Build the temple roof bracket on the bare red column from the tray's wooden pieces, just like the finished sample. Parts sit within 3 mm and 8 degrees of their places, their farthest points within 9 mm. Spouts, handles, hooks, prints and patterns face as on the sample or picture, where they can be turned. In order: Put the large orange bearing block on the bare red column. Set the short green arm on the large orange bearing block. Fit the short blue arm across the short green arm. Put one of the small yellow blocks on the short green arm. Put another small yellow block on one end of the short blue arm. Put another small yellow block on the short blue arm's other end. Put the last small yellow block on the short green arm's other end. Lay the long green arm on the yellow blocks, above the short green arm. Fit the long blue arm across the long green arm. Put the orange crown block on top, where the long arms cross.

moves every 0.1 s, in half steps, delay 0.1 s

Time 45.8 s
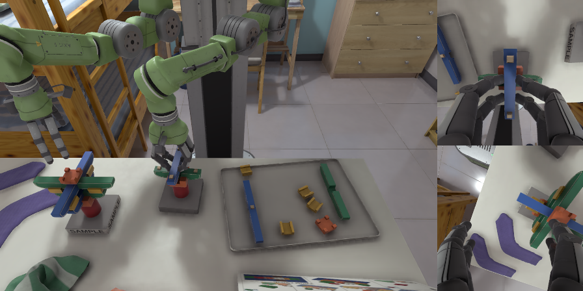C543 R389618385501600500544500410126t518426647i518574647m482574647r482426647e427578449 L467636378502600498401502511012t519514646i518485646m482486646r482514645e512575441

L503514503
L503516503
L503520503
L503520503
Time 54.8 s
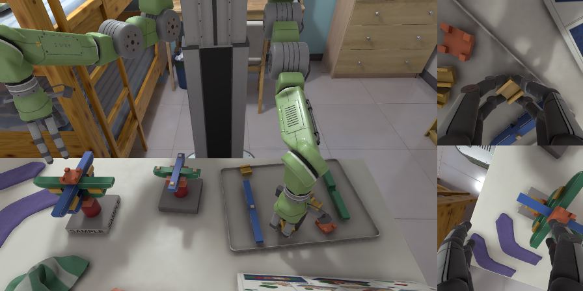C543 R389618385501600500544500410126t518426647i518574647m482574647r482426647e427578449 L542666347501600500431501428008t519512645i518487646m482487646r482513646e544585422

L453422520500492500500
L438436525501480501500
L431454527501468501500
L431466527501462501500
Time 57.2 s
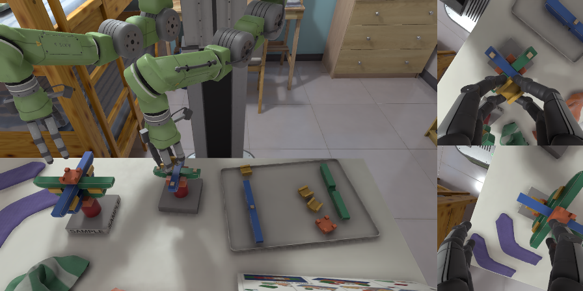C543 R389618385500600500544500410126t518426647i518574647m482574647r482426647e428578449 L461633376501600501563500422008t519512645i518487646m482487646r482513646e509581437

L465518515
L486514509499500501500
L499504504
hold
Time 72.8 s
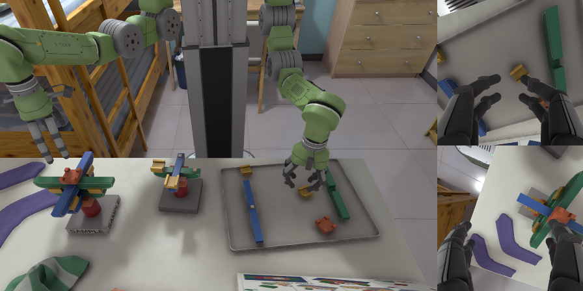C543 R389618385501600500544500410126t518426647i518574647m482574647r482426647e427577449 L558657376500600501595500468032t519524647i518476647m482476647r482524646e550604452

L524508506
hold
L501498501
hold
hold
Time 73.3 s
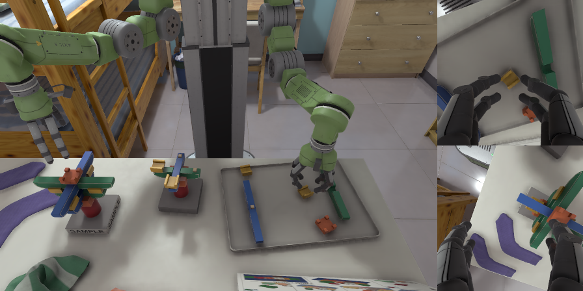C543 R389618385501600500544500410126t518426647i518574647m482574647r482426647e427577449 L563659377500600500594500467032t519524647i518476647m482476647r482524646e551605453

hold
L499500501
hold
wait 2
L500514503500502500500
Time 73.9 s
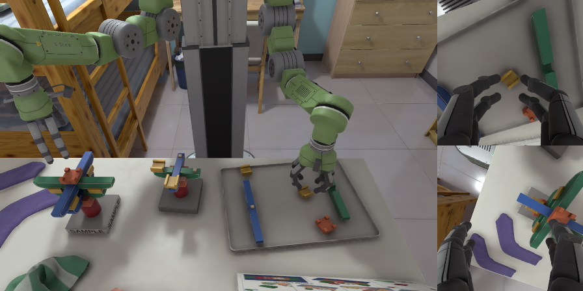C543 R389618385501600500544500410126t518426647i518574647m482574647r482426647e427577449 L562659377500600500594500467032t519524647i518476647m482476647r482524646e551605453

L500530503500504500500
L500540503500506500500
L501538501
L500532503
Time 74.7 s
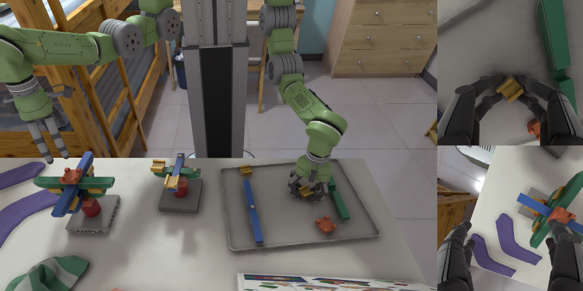C543 R389618385501600500544500410126t518426647i518574647m482574647r482426647e427577449 L562670377500600500593500464023t519519647i518480647m482480647r482520647e551608454

Li500505500m500505500r500495500
Lt500498499i500502499m500502499
Lt500493497i500509496m500509496r500492496
Lt500489495i500516493m500516493r500485493
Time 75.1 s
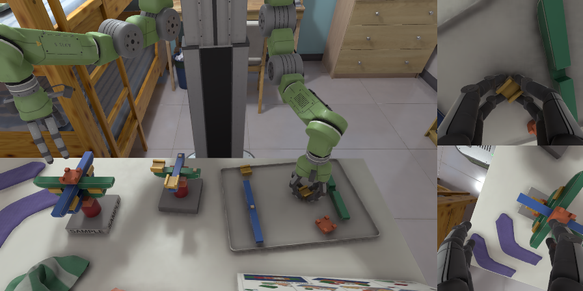C543 R389618385501600500544500410126t518426647i518574647m482574647r482426647e427577449 L562670377500600500593500464012t519513647i518485647m482485647r482515647e551608454

L501496501t500486493i500519491m500519491r500482491
L501474501t499487494i500518492m500518492r500483493
L497448503
L478428504t499489495
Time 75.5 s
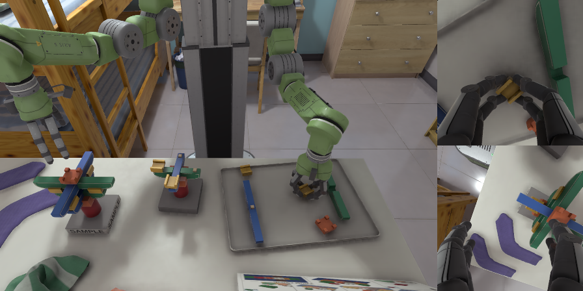C543 R389618385501600500544500410126t518426647i518574647m482574647r482426647e427577449 L562666377500600500593500464008t519511646i518487646m482487646r482513646e551608454

L454422507500496500500
L431432511501486501500
L414444512501476501500
L407456514501468501500
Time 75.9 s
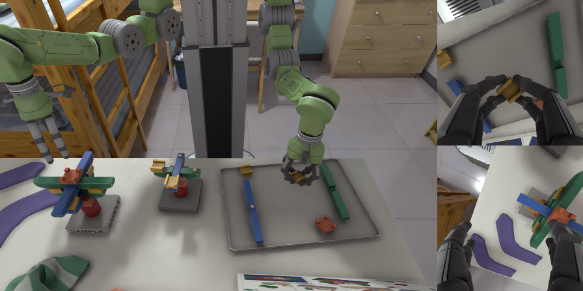C543 R389618385500600500544500410126t518426647i518574647m482574647r482426647e427577449 L552652379500600500596500471008t519511646i518487646m482487646r482513646e548605455

L407460514501464501500
L407462514501462501500
L407462514500464500500
L407462514500464500500
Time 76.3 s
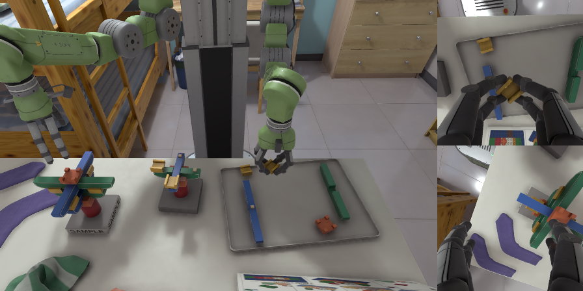C543 R389618385501600500544500410126t518426647i518574647m482574647r482426647e427577449 L532644381500600500600500496008t519511646i518487646m482487646r482513646e543603455

L407462514501462501500
L407462514501462501500
L410462514501464501500
L409464515500464503500
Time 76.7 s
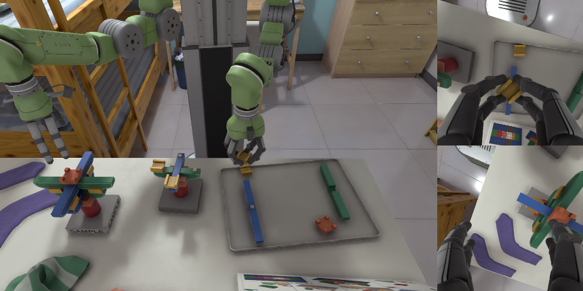C543 R389618385501600500544500410126t518426647i518574647m482574647r482426647e427577449 L512636384501600500597499523008t519511646i518487646m482487646r482513646e536600453

L407466514499464501500
L406472516500464500500
L406476516501464501500
L402484514500466503500
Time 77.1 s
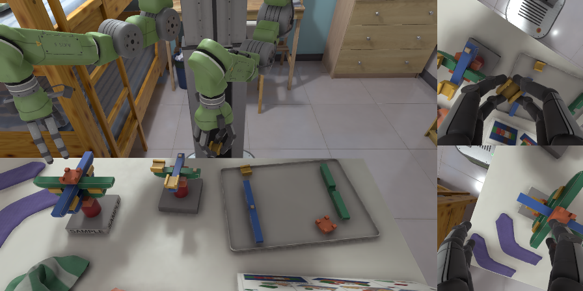C543 R389618385500600500544500410126t518426647i518574647m482574647r482426647e427577449 L492630387501600500588499548008t519511646i518487646m482487646r482513646e527595451

L400492516499470501500
L409506515499480501500
L426520514
L458532508500498503500
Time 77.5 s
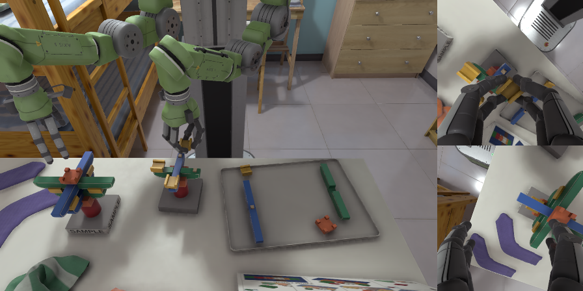C543 R389618385500600500544500410126t518426647i518574647m482574647r482426647e428577449 L472630390501600500577499563008t519511646i518487646m482487646r482513646e517594448

L488534505
L503522503
hold
hold
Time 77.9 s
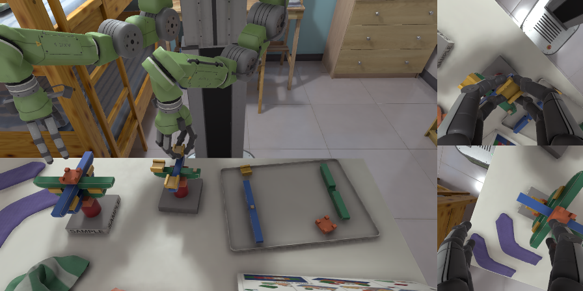C543 R389618385501600500544500410126t518426647i518574647m482574647r482426647e428577449 L468635391500600501577500564008t519511646i518487646m482487646r482513646e514598447

hold
L501502501499506499500
L503508503499510499500
L503512503
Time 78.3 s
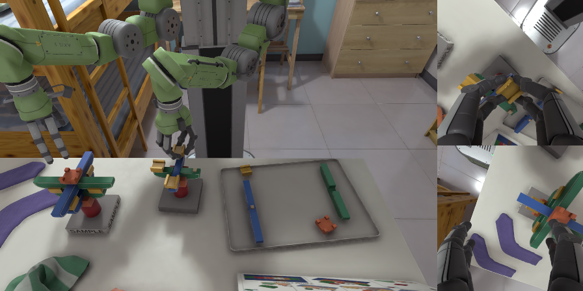C543 R389618385501600500544500410126t518426647i518574647m482574647r482426647e428577449 L468636391500600500579500561008t519511646i518487646m482487646r482513646e514598447

L503512503500502500500
L503512503
L503510503
L503506503
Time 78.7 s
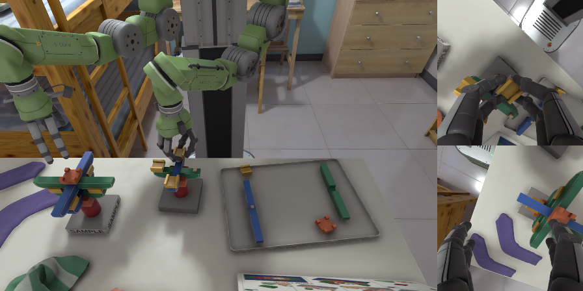C543 R389618385501600500544500410126t518426647i518574647m482574647r482426647e428577449 L468639391500600500580500560008t519511646i518487646m482488646r482513646e514600448

Re499502499 Le500494500
L503504500
hold
hold
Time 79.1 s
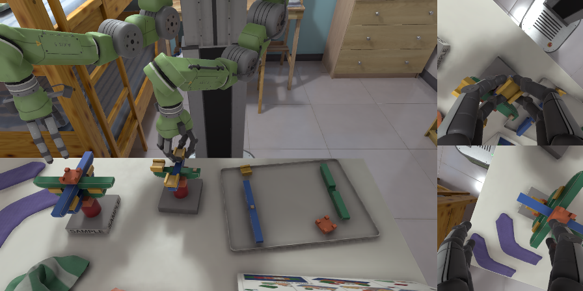C543 R389618385501600500544500410126t518426647i518574647m482574647r482426647e427578449 L468639391500600500580500560008t519511646i518487646m482488646r482513646e514599448

hold
L503500503t499492497i501513495m501512495r501487495
L503500503t500497499i500505499m500504499r500496499
Lt500501500i500499500m500499500r500501500
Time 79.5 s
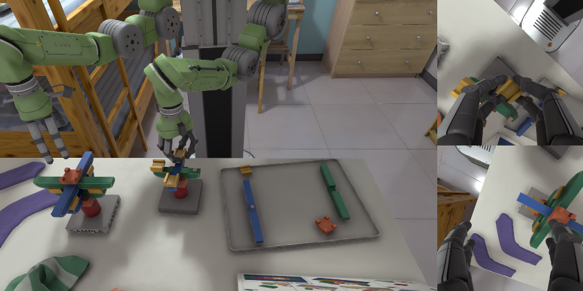C543 R389618385501600500544500410126t518426647i518574647m482574647r482426647e427578449 L468640391500600500580499560009t519512646i518487646m482487646r482513646e515599448

Lt500501500i500499500m500499500r500501500
Lt500502500i500498500m500499500r500502500
Lt500502500i500498500m500498500r500502500
Lt500506500i500494500m500494500r500506500
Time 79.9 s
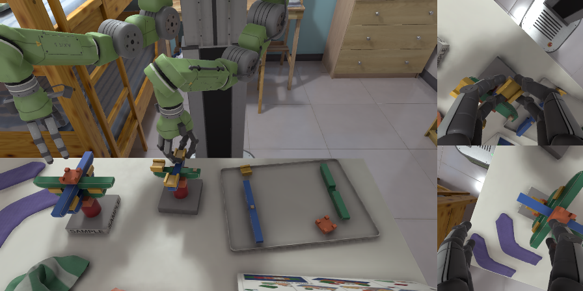C543 R389618385501600500544500410126t518426647i518574647m482574647r482426647e427578449 L468640391500600500580499560013t519514647i518485647m482485646r482515646e515599448

Lt499510500i500491500m500490500r500509500
Lt499508500m500489500r500506500
L501494501t499502500i500499500m500492501r500501500
L501472501t500504500i500496500m500488501r500504500
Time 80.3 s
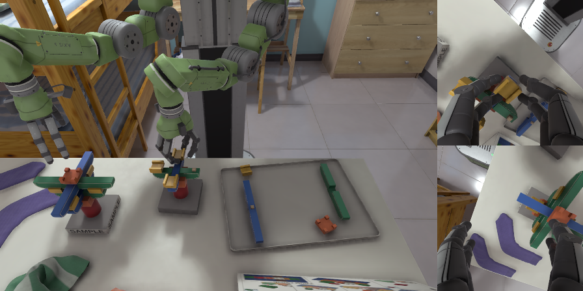C543 R389618385501600500544500410126t518426647i518574647m482574647r482426647e427578449 L468640391501600500580500560030t519523647i518477647m482478646r482523646e515599448

L506448502500498500500t500507500i500494500m500490501r500508500
L535442509500490500500i500493500m500495500r500508500
L566454516500478500500m500499500
L578474518500468500500m500502500
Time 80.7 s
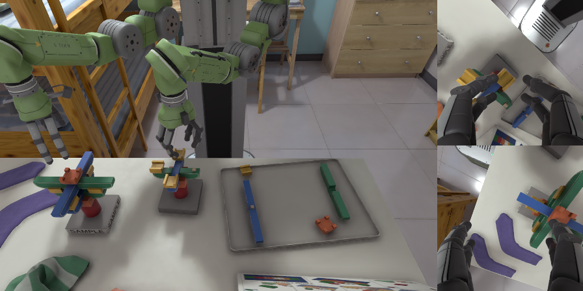C543 R389619385501600500544500410126t518426647i518574647m482574647r482426647e427578449 L473630391500600500577500564042t518529647i518472647m482468647r482529646e515596448

L576492517501462499500
L572510515501460499500m500501500
L567520514500460497500
L565528515500460497500
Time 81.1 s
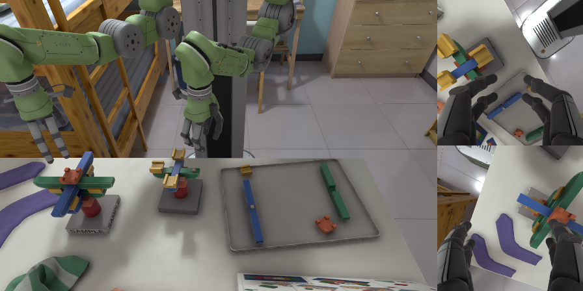C543 R389618385501600500544500410126t518426647i518574647m482574647r482426647e427578449 L488630394500600500557500582043t518530647i518470647m482470647r482530646e525594455

L562532515500460500500
L560538513500460500500
L557542514500462500500
L555546514501462499500
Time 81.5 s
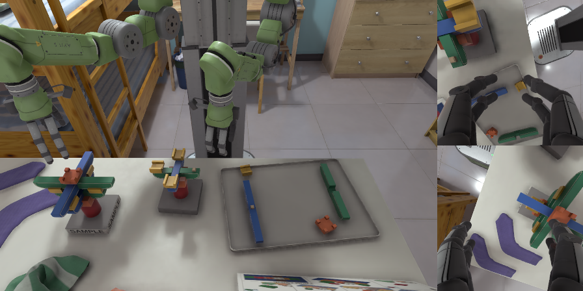C543 R389618385501600500544500410126t518426647i518574647m482574647r482426647e427578449 L501637397500600500531500595043t518530647i518470647m482470647r482530646e532601461

L553548512501460499500
L552548511499460499500
L552550511499460499500
L553552512500462500500
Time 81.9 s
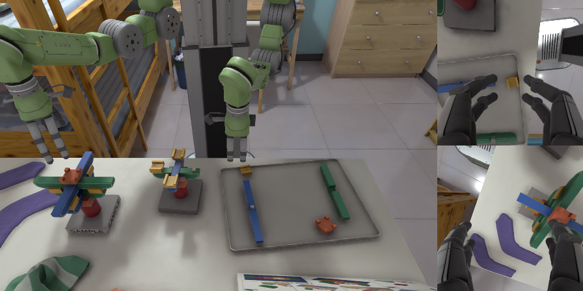C543 R389618385501600500544500410126t518426647i518574647m482574647r482426647e427578449 L512647399501600500503500600043t518530647i518470647m482470647r482530646e537610466

L553550512500466500500
L546544511500478500500
L535534509499488499500
L519518506
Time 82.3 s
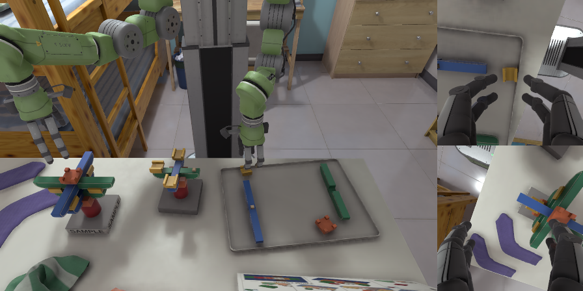C543 R389618385501600500544500410126t518426647i518574647m482574647r482426647e427578449 L522657401500600501482499598043t518530647i518470647m482470647r482530646e541616471

L507506504
hold
hold
L501520501499500501500
L503540503
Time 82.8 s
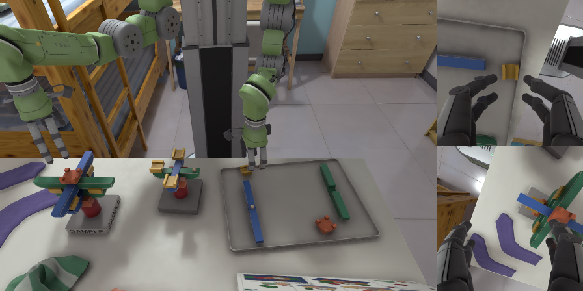C543 R389618385501600500544500410126t518426647i518574647m482574647r482426647e427578449 L523659401501600500481500598043t518530647i518470647m482470647r482530646e542617473

L503544503
L501534501t500497500i500503500m500503500r500497500
L500520503t500491500i500508500m500508500r500492500
Lt500488500i500512500m500512500r500488500
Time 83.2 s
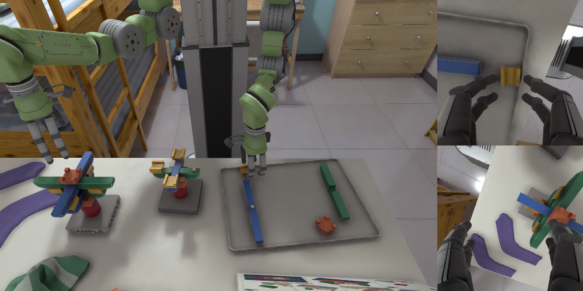C543 R389618385501600500544500410126t518426647i518574647m482574647r482426647e427578449 L523667401500600500481500598043t518529647i518471647m482470647r482530646e543618475

Lt500488500i500512500m500512500r500488500
L501500501t500498500i500502500m500511500r500489500
Lt500487495i500519493m500515494r500485494
Lt500475487i500537480m500529483r500470483
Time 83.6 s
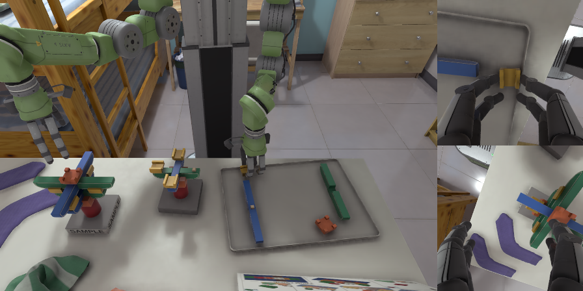C543 R389618385501600500544500410126t518426647i518574647m482574647r482426647e427578449 L523668401500600500481500598029t518521648i518476648m482483647r482519647e543619475

Lt500466480i500549468m500537473r500460472
Lt500469482i500550468m500526481r500462474
Lt500472484i500552468m500513492r500464476
Lt500473485i500550470m500502503r500463474
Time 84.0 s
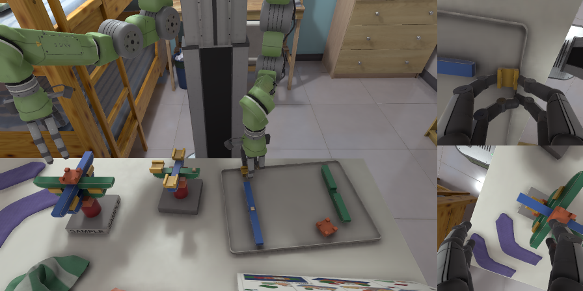C543 R389618385501600500544500410126t518426647i518574647m482574647r482426647e427578449 L523668401500600499480501598026t518516645i518474647m482512628r482514645e543619475

Lm500497507
hold
hold
L501472501
L500444500
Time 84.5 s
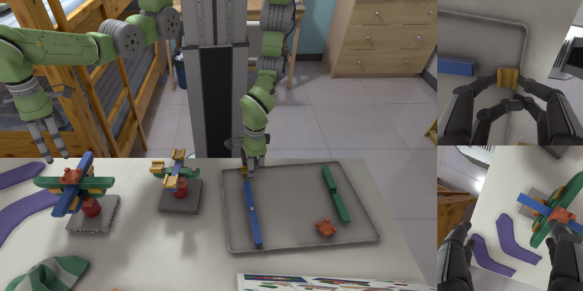C543 R389618385501600500544500410126t518426647i518574647m482574647r482426647e427578449 L523668401500600499480501598026t518516645i518474647m482515626r482514645e543619475

L491420495t500474487m500499506r500463475
L478406489501504501500
L465400479500510500500
L453402472501514499500
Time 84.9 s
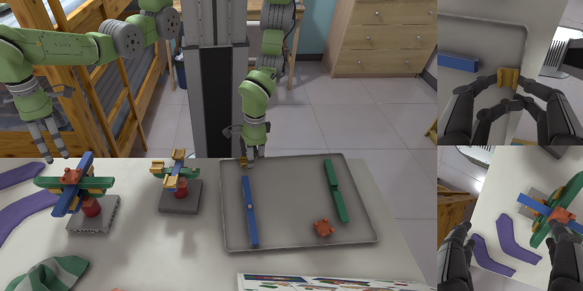C543 R389618385501600500544500410126t518426647i518574647m482574647r482426647e427578449 L521654400500600499481501598026t518516645i518474647m482515627r482514645e541616471

L447406466500516497500
L443412465499516499500
L434422460499516499500
L425436455500516500500
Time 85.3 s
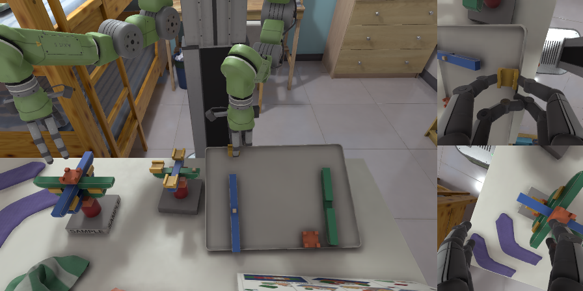C543 R389618385501600500544500410126t518426647i518574647m482574647r482426647e427578449 L510635393501600499491501600026t518516645i518474647m482515627r482514645e536600461

L419458450500516500500t501472485i499550468m500499506r500466477
L415482446499516501500
L422508452497512500500
L437526463
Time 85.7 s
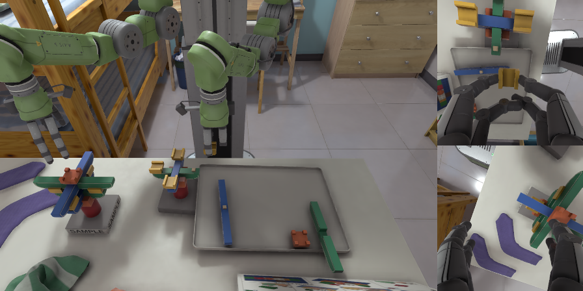C543 R389618385500600500544500410126t518426647i518574647m482574647r482426647e427578449 L493626383502600499502501600026t519518646i518476646m482513626r482510644e525590447

L465536479i499548469
L490536494
L503524503
hold
